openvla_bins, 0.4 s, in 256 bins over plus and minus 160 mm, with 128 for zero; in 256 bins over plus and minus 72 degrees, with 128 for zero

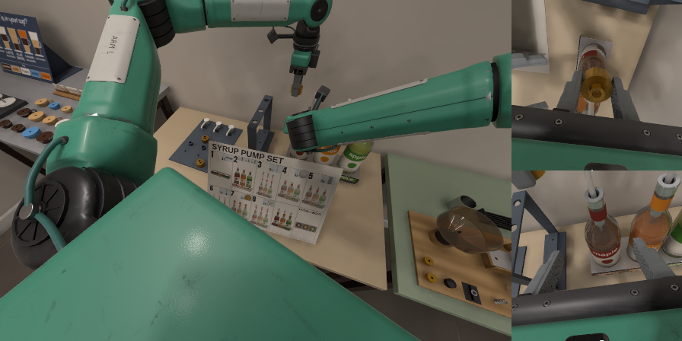R 161 -143 592, 26 -28 93, 95 26 -18, 90. L 134 -269 602, 0 58 81, 33 -77 55, 36. Base. Head 35 54. Camera 692, 0 -58 -82

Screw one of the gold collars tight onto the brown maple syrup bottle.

128 128 128 128 128 128 209 159 124 108 128 125 124 62 128 128 128 128 128
